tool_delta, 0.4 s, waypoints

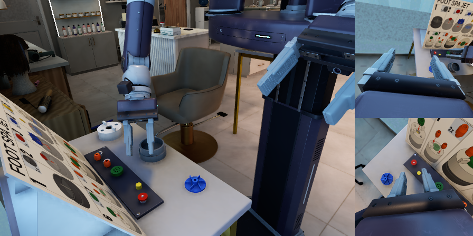R -105 325 466, 4 78 -62, -100 0 -7, 41. L 158 131 301, -68 64 -35, -49 -5 87, 94. Base. Camera 1281, -2 46 89, 100 5 0

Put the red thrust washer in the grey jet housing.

R521500588 L500500500 B500500500
